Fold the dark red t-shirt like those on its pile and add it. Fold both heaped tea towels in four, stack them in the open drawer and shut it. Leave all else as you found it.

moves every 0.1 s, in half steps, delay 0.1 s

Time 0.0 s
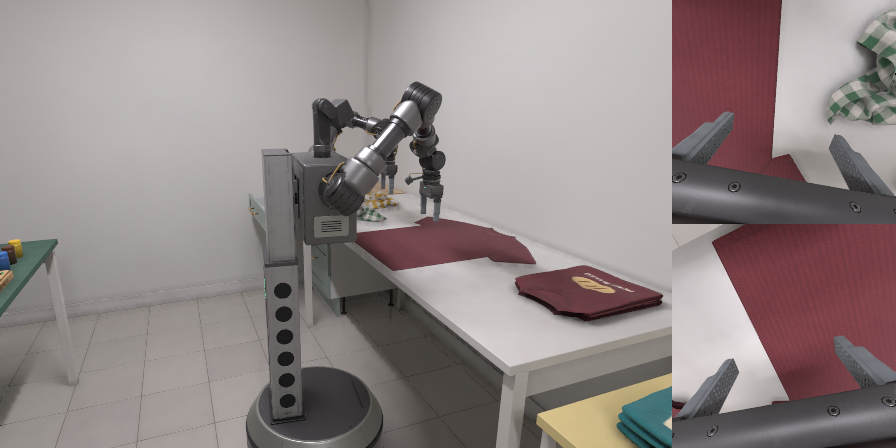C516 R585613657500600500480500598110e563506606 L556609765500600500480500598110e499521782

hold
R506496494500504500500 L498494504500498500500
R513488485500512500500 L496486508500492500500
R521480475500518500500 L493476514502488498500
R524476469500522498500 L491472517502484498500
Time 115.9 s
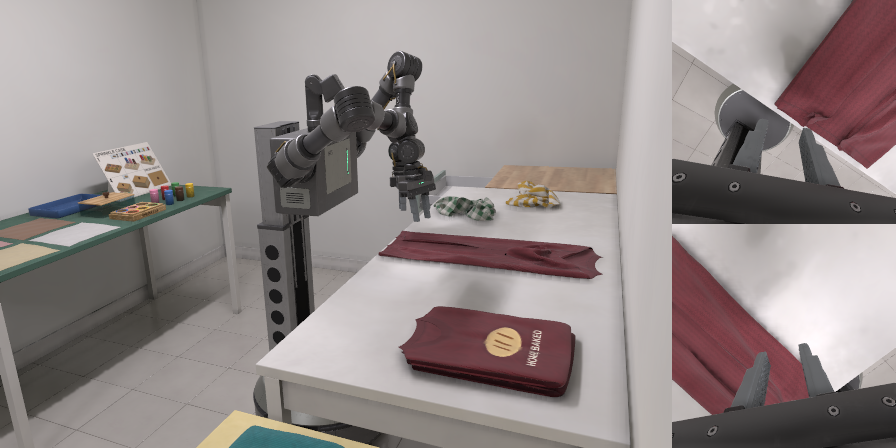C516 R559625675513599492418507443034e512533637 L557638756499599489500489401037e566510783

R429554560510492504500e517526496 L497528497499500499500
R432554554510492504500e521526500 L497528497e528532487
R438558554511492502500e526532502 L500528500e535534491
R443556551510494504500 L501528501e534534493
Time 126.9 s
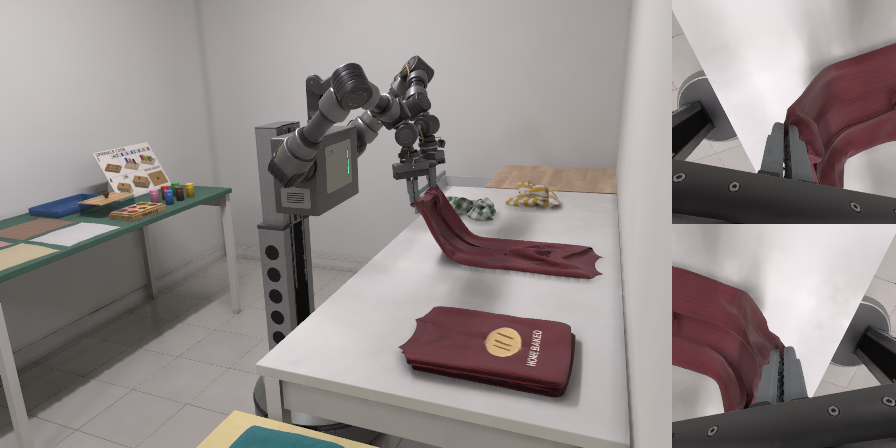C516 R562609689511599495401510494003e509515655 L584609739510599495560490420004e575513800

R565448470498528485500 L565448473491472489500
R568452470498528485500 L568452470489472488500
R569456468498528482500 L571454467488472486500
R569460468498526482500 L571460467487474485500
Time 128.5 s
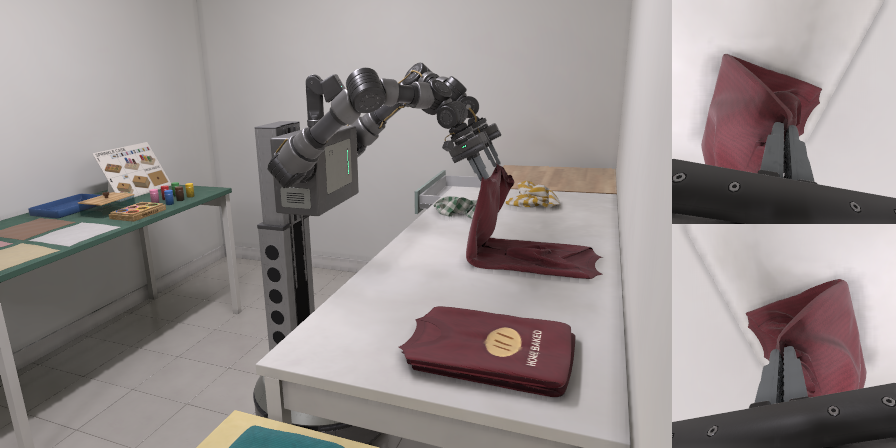C516 R612591665544588479430547553003e522522664 L635591715544588479586453480004e580522785

hold
hold
hold
hold
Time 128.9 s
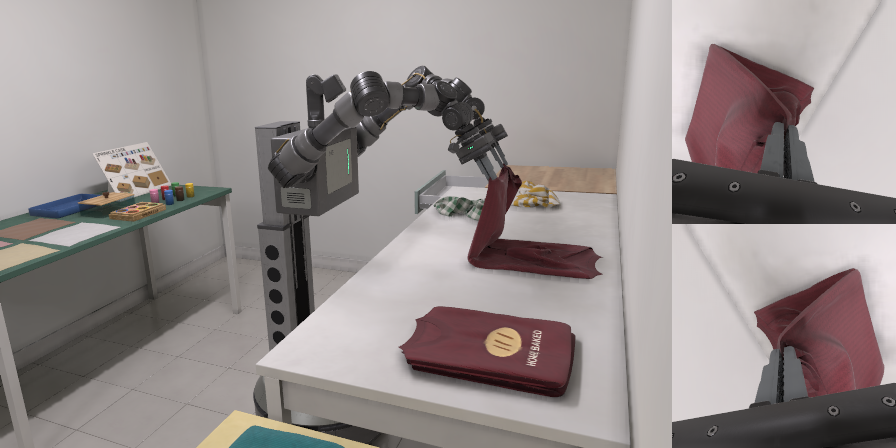C516 R615591664545587479433549556003e523523664 L638591713545587479586451484004e580523784

hold
hold
hold
hold
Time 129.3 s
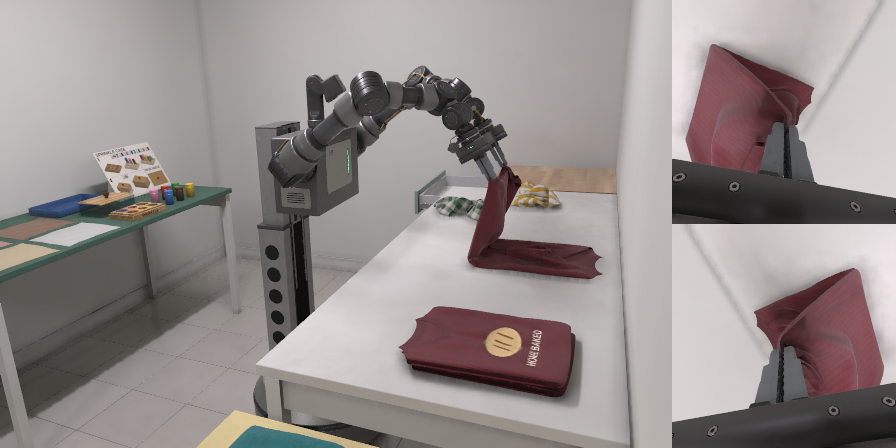C516 R615591664545587479433549556003e523523664 L638591713545587479586451484004e580523785

R499498499
R500500500
hold
hold
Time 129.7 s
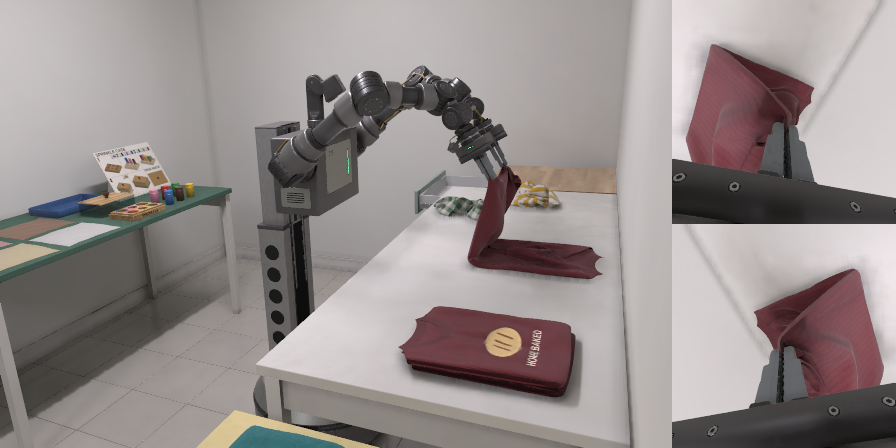C516 R615591664545587479433549556003e523523664 L638591714545587479586451484004e580523785

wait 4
R500498500496492502500 L500498500504508498500
R497498500492484503500 L499498501508516497500
R497498500489478506500e501504496 L499498501511522494500
R497498500488476508500 L499498501511524494500
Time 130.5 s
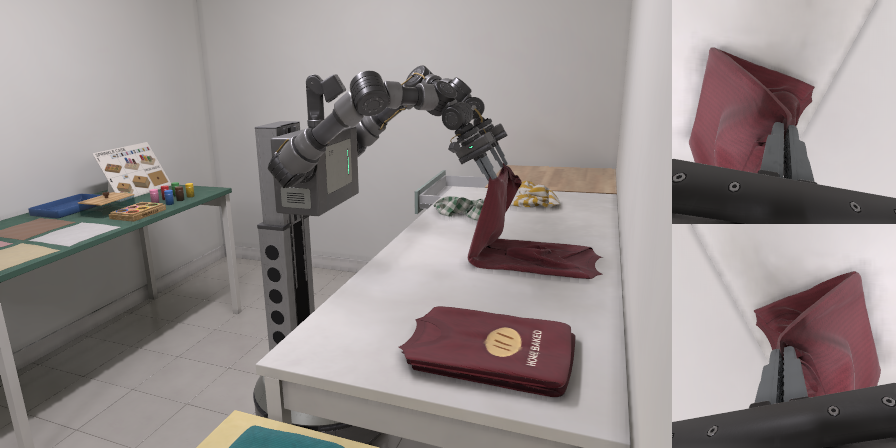C516 R615591664546586479430549551003e523522664 L638590714545587479584451478004e580523784

R499500499488474508500 L499498501514526494500e503502503
R499498499486474506500 L500498503515526495500
R496498499485472508500 L499500501517528493500
R496498502483470507500e499498501 L497498503515530492500
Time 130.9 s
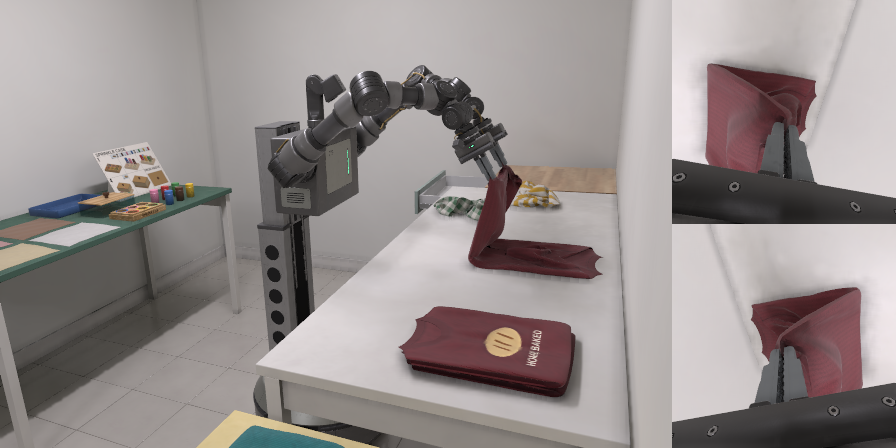C516 R614591664545587479420549534003e523522664 L638590714545587479577451460004e580523785

R496498502483468507500 L496498502515532492500e502498504
R497498500483466509500e501504496 L499496504517532493500
R497498497483466509500 L499500501519534493500e503504500
R497502500483466509500 L500500503518536492500
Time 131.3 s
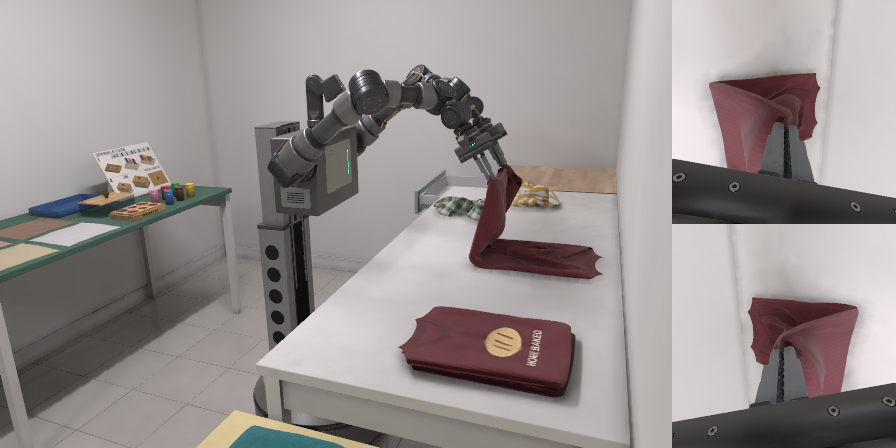C516 R614590664544587479412546506003e523522663 L637590715544587479562453437004e579522785

R496498499482466508500e500502497 L499500501518536492500
R496496502482464508500 L497496506518534492500e500500503
R497498500482464508500 L497496503518534492500
R499498499483464509500 L497498503518536492500
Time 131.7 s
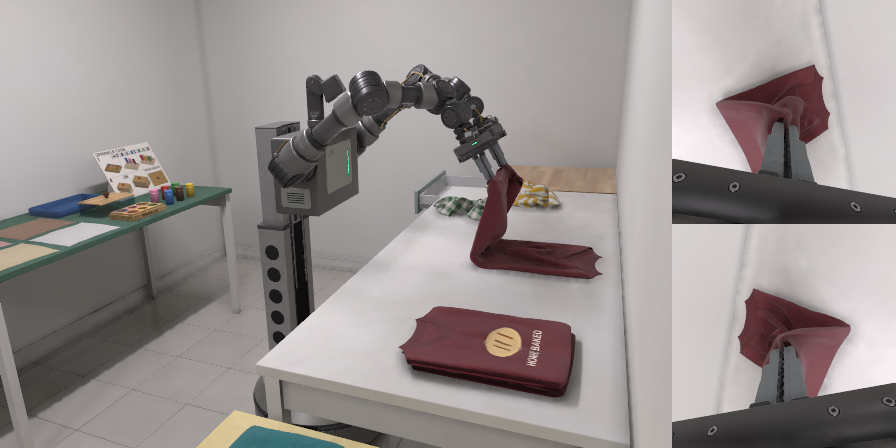C516 R613590664544587480411540480003e522522663 L637590715544587479542460419004e580522786

R497500500482464511500 L500498503519536493500
R497498500482466508500e500500497 L497498503519536493500e500498500
R494498500482466508500 L497498503517534493500
R496498499485468508500 L497500503517534493500
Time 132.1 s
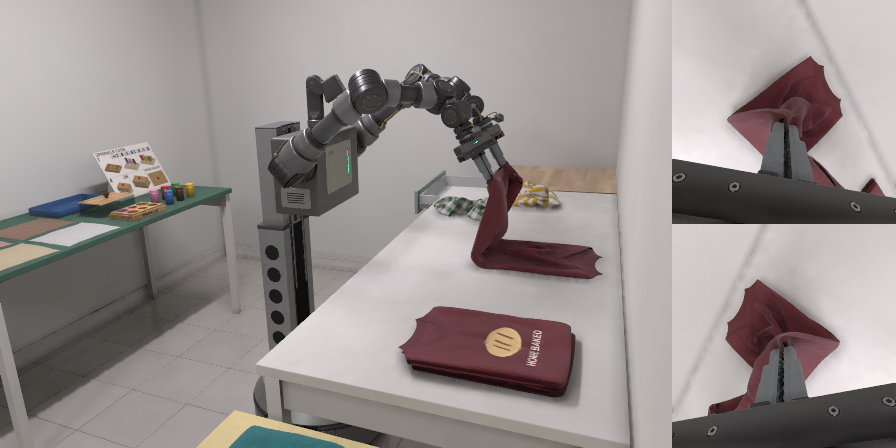C516 R613590664543588480416532457003e522521664 L637590715543588480521468407004e579521785

R497498497485468508500e499500499 L499500501517532493500
R497498500485468508500e501506493 L497498500517532493500e503502500
R497498500485470508500 L500498503514530494500
R499498499485472508500 L500498503514528494500
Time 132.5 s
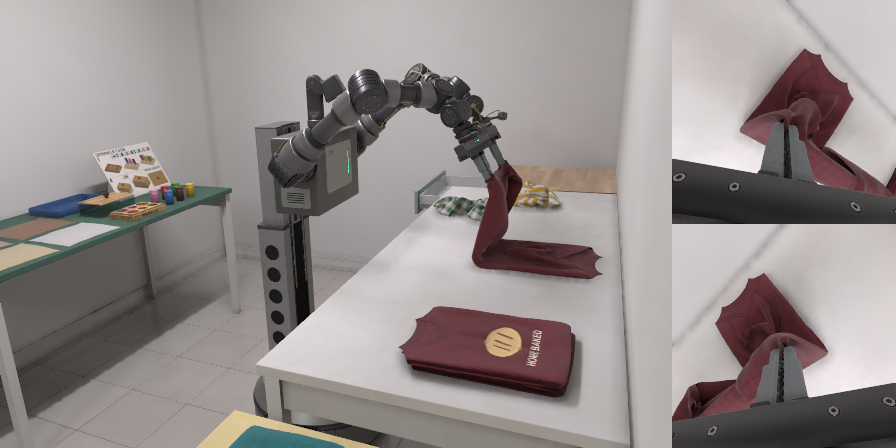C516 R612589664543588480426522436003e522522663 L636590716543588480498479402004e579521786

R499498499486472506500 L499500504514526494500
R497498500488474505500 L497498503512526495500
R494498500489476506500e498500496 L497498503512524495500e500500503
R497498500490480505500 L499498501510522495500
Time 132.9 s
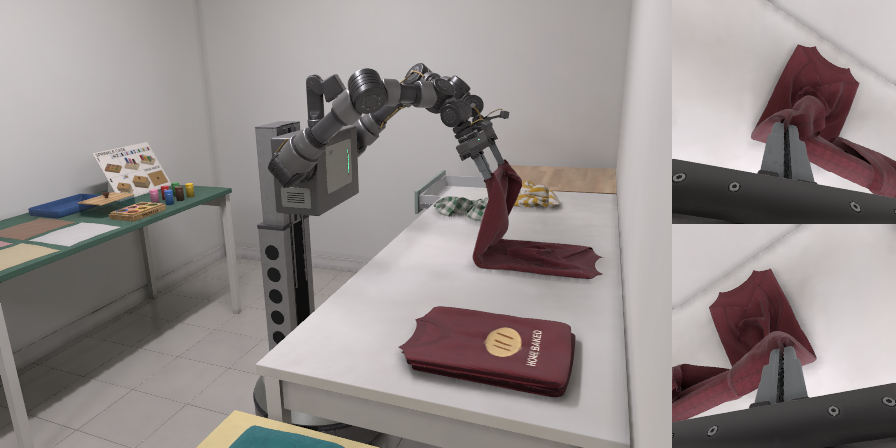C516 R612589664543588480441511420003e521521663 L636589716542588480477489403003e579520786

R499500499494488503500 L500500500506514497500
hold
R500500500499498501500
L499498501
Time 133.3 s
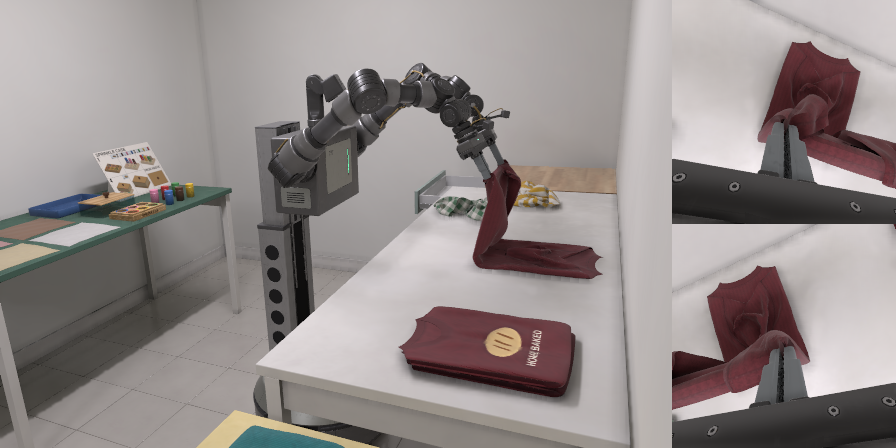C516 R611589664543588480447507416003e521521663 L636589716542588480469493405003e579521787

hold
R499500499 L500500500
R499500501 L500500500
hold
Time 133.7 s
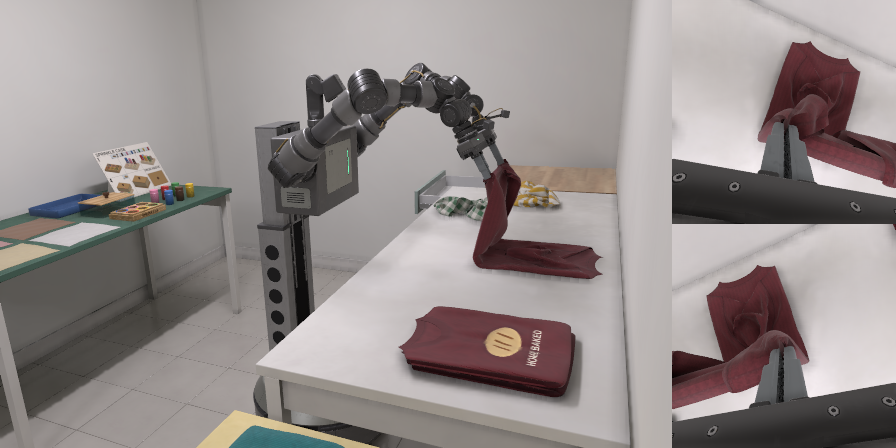C516 R611589664542588480447506415003e521521663 L636589716542588480469493405003e579521787

R500498500 L499498499
R500498500
hold
L500500500
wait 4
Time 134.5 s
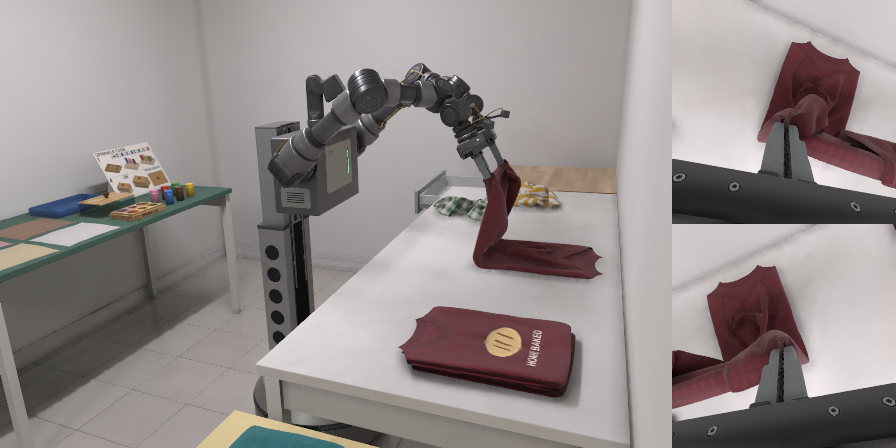C516 R612589664542588480447506415003e521521663 L636589716542588480469493405003e579521786

hold
R514512494500498500500 L514512494503502500500
R528524487499496501500 L528524487504504501500
R542538481499496504500e538544505 L542538481504504501500e525550466
R547542478499496504500e544556505 L547542478503504500500e528558466
R548546476499496504500 L550546478503506500500e523560459
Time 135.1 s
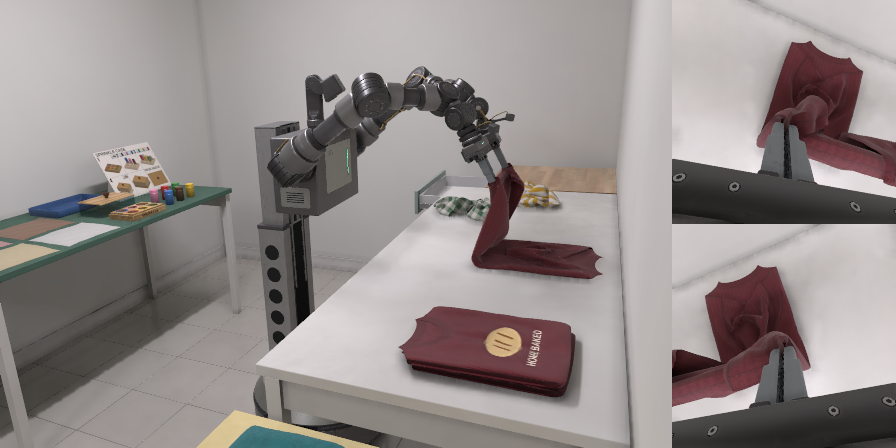C516 R616593662542589481449505414003e526525664 L640593714541589481467495406003e581525782

R547542481499494501500 L549542479503506500500e516560455
R540536482499494501500e541554518 L540536482503506500500e513556455
R533530484497496500500e535548515 L533530484503504500500e506550460
R521520489 L521518489
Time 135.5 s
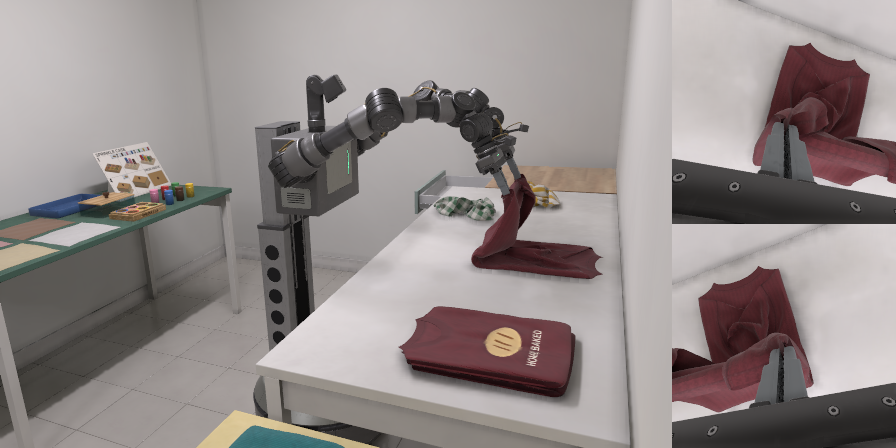C516 R626602657540590482452504413003e536539667 L651602709540590481464497407003e585540772

hold
R499498499500500500500
R497494503
hold
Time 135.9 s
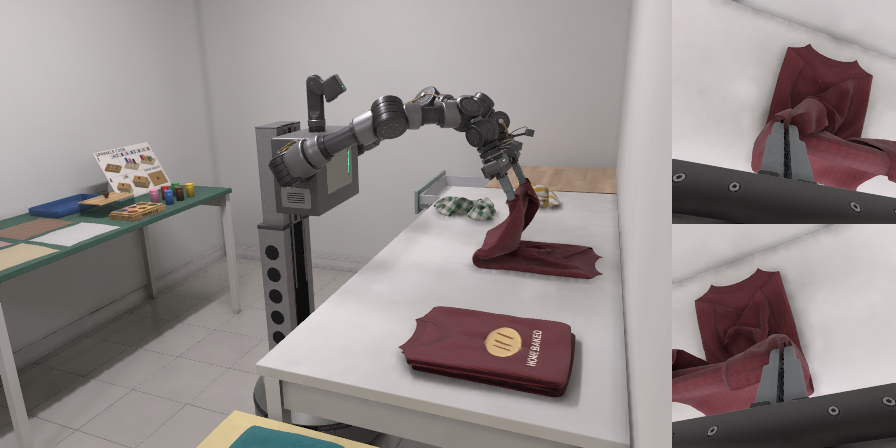C516 R628604656540590481452503412003e537541668 L652604708540590481463497407003e585541770

R500500500 L501502501
L501502501
hold
hold
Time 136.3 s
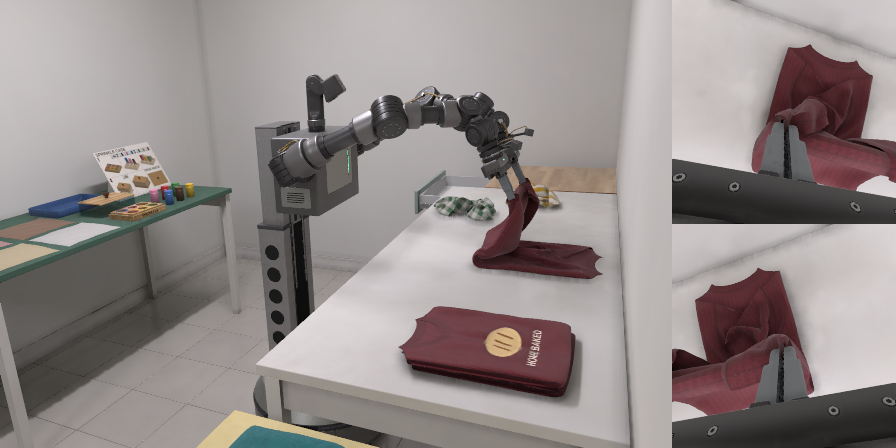C516 R628604656540590481452503412003e537541668 L653604709540590481463497407003e585541770

L499498499
L500500500
L499500501
R497500500 L497500503 B501500499
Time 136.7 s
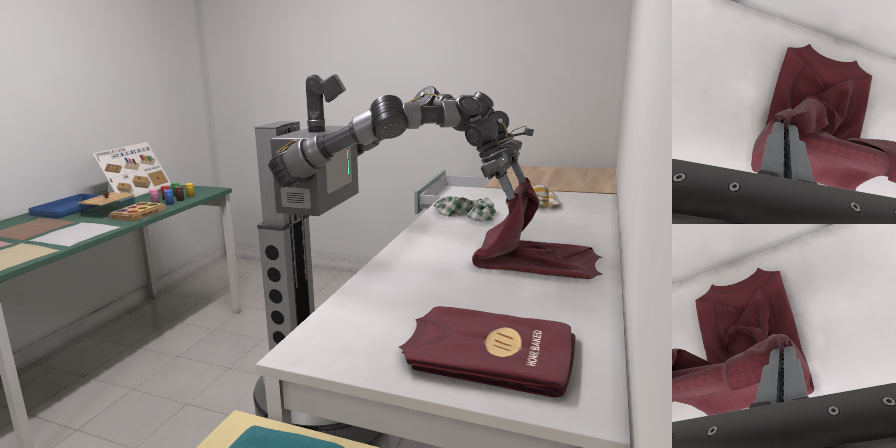C516 R628604656540590481452503412003e537541668 L652604708540590481463497407003e585541770

R494500503 L494498503 B502500499
R492500503 L494500503 B504500500
R492500503 L492500503 B504500500
R492500503 L490500505 B505500500
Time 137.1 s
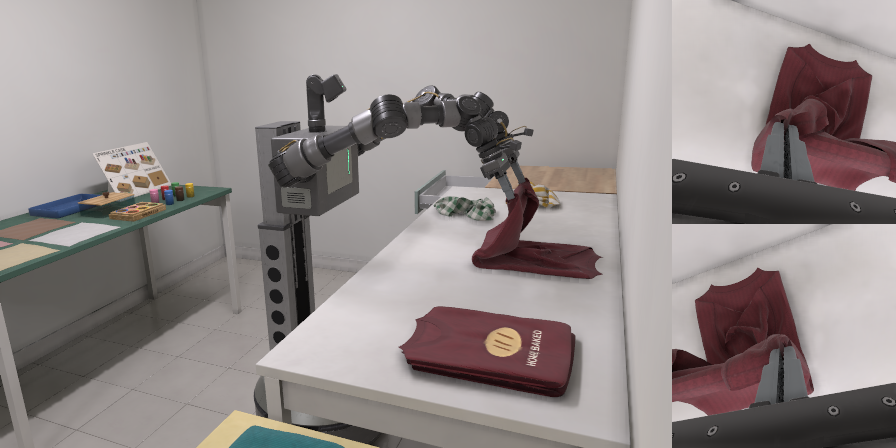C516 R627604656540590481452503412003e537540667 L652604708540590481463497407003e586541771

R489500506 L488500505 B506500500
R485498508 L486498506 B507500500
R485500508 L486500506 B508500500
R483502507 L482500508 B509500500
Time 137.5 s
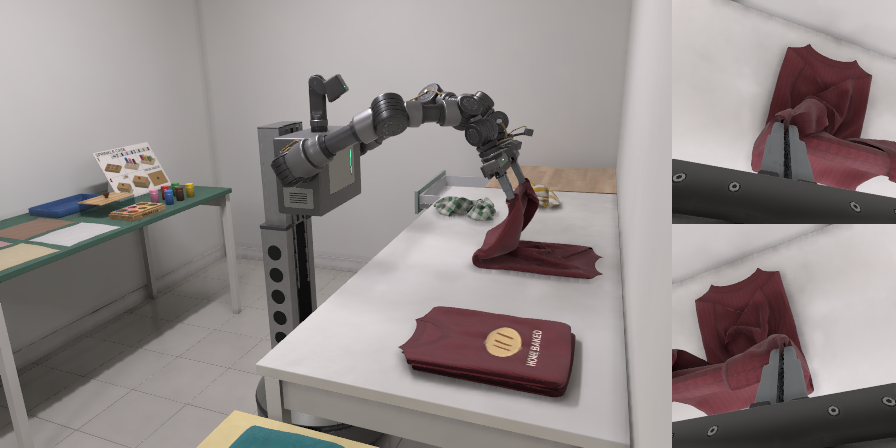C516 R627604656540590481452503413003e538538663 L652604708540590481463497407003e590538773

R482500508 L481500509 B510500500
R479500508 L481500509 B510500500
R478498510 L479500511 B511500501
R476498511 L476498511 B512500501
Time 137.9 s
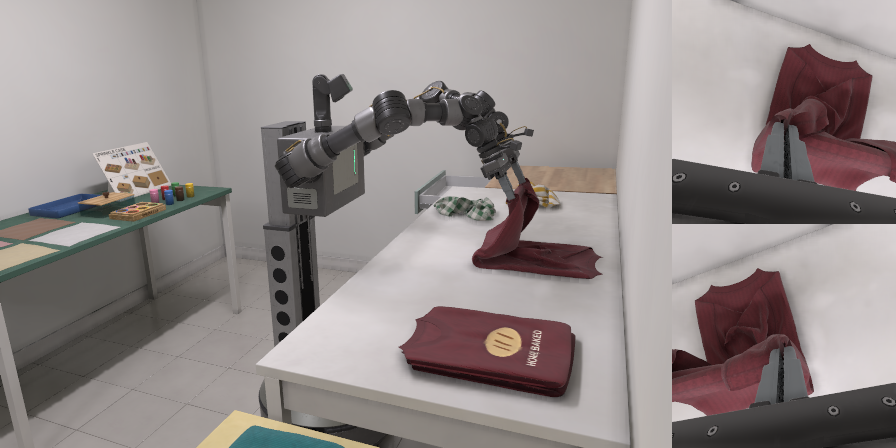C516 R627604656540590481452503412003e539536658 L652604708540590481463497407003e594536775

R476500511 L475498513 B513500500
R475500513 L474500511 B514500500
R474500511 L474500511 B514500500
R471500511 L472500513 B514500500
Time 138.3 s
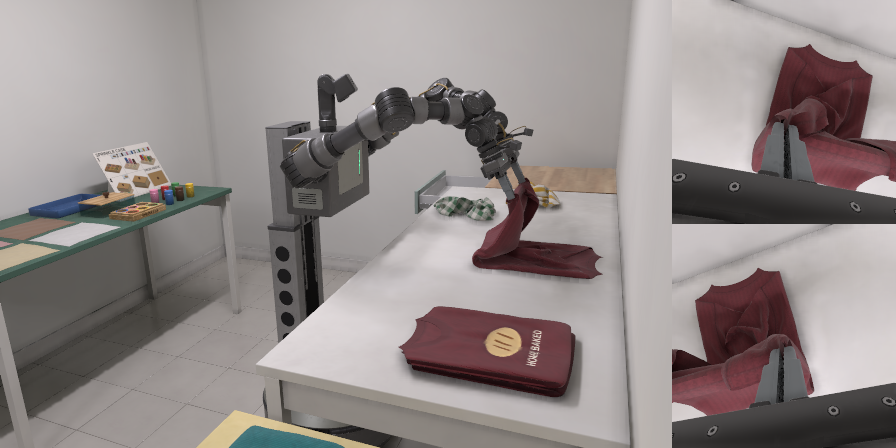C516 R628604656540590481452503412003e541534653 L652604709540590481463497407003e600534778

R469500513 L471500514 B515500500
R468498514 L468500514 B516500500
R468500514 L468500514 B517500500
R468502514 L468500514 B517500500
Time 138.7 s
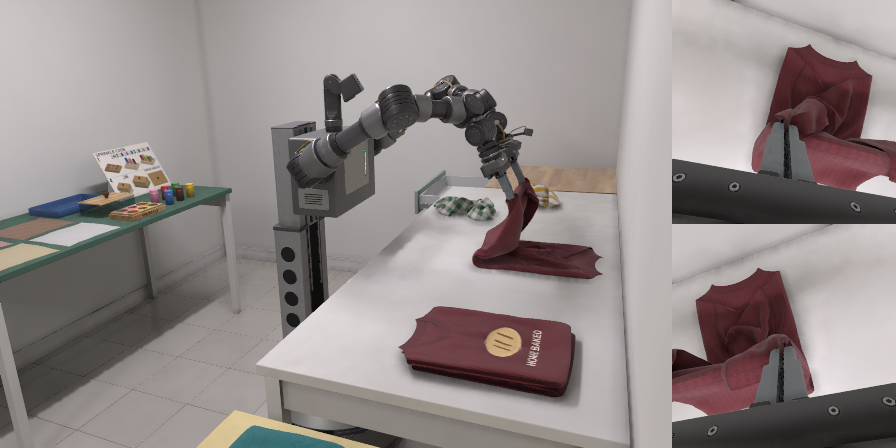C516 R627604656540590481452503412003e544532647 L652604709540590481463497407003e606532779

R468500514 L468498514 B517500500
R467498516 L467498516 B517500500
R464500516 L465500517501500501500 B517500500
R465500514 L465500517 B518500500
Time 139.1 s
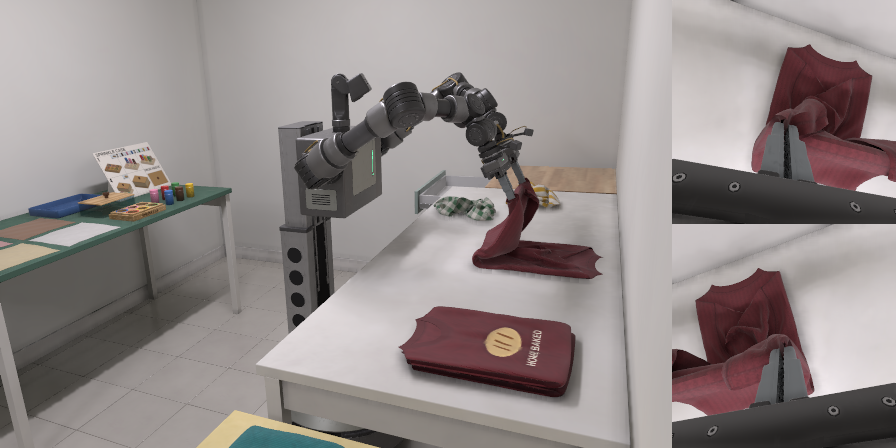C516 R628604656540590481452503412003e547530641 L652604709540590481463497407003e613530780

R465500514 L465500514 B518500500
R467500516 L465500514 B519500501
R464500516 L464500516 B518500501
R464498516 L465498517 B518500500
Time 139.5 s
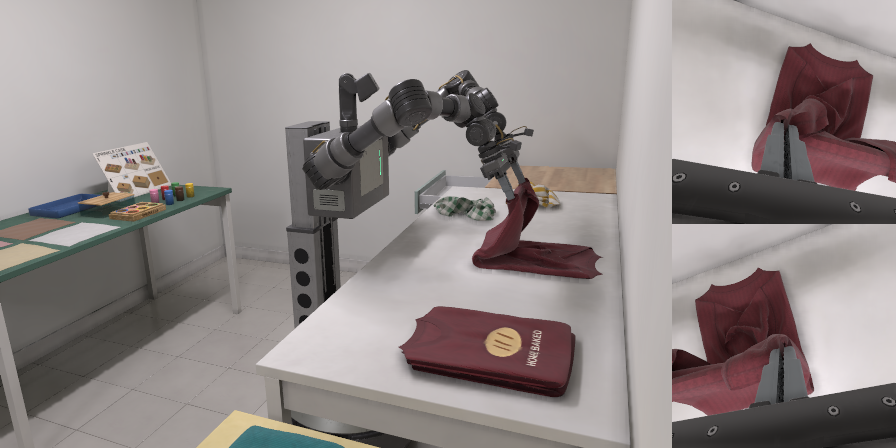C516 R628604656540590481452503412003e551528636 L652604709540590482464497407003e619528781

R464500516e484486497 L465500517 B518500500
R464498516 L464500516 B519500500
R465500514 L465500514e494486513 B518500500
R467500516 L467500516e492484512 B518500500
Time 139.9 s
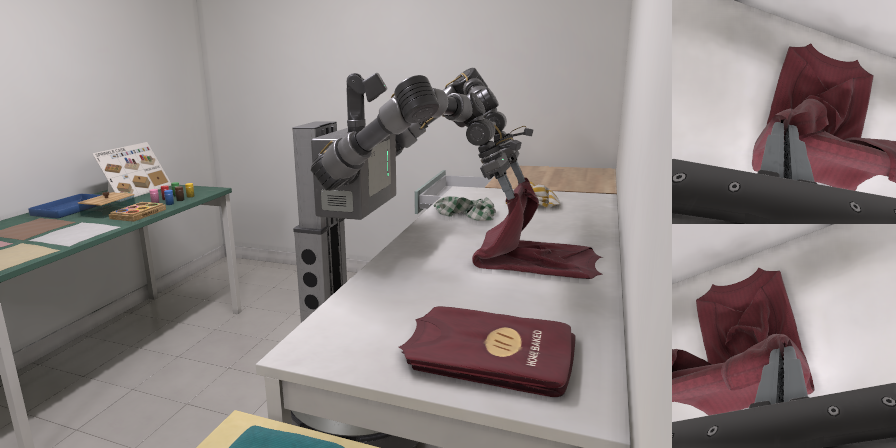C516 R628604657540590481452503412003e555525632 L652604709540590482464497407003e625526780

R467500516 L467500516 B518500500
R467498516 L465500514 B518500500
R468500514 L468500514 B517500500
R468500514 L468500514 B516500500
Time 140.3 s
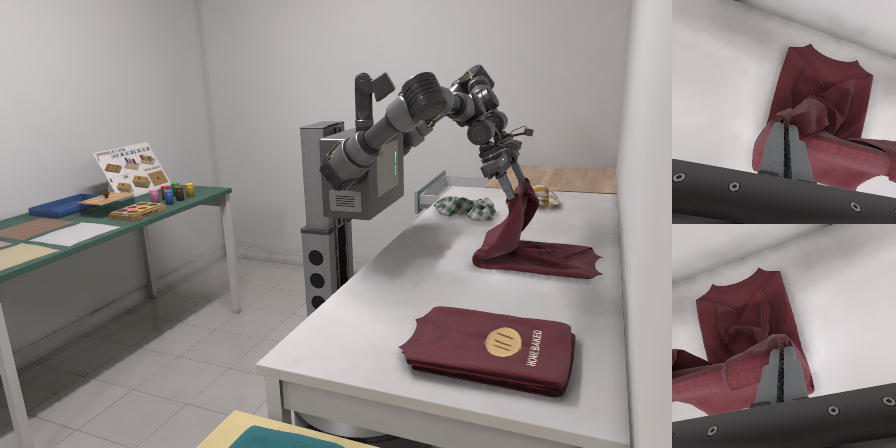C516 R628604657540590481452503412003e560524628 L652604709540590482464497407003e631524779

R468500514 L468498514 B516500500
R468498514 L468498514 B516500500
R469500513 L471500514 B515500500
R472500513 L472502513 B514500500
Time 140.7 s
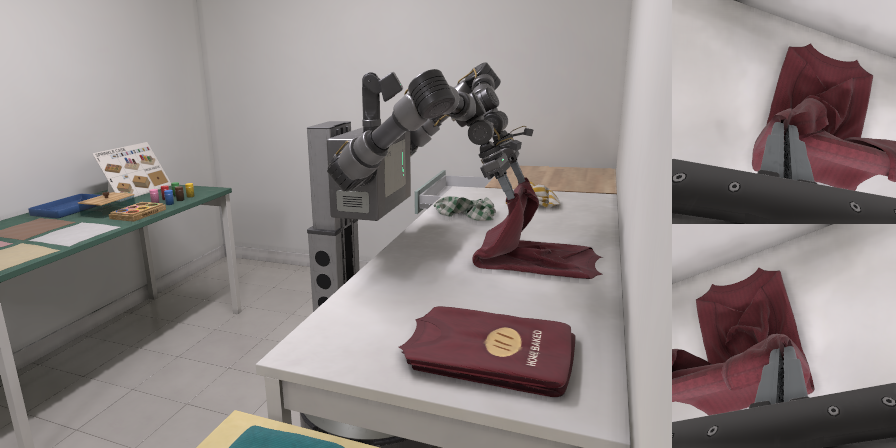C516 R628604657540590481452503412003e563523626 L652604709540590482464497407003e635523778

R474500511 L474500511 B514500501
R474498511 L474498511 B514500501
R475500510 L475498513 B513500500
R478500510 L478500512 B512500500
